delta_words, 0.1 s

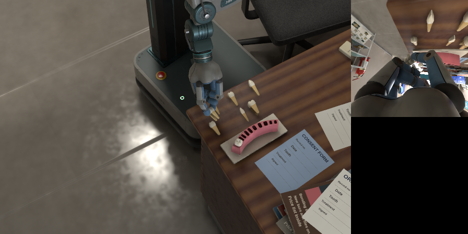R 52 1645 925, 12 74 -66, 88 -38 -27, 0, tips 0 22 128, 19 0 159, 0 -18 96, -19 0 159. Base. Camera 1737, -3 88 48, 100 3 0

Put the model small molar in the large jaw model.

R right 10 up 5 near 9 tipnear 1 ccw 4 tipleft 9t500507493i485500493m500495501r515500493
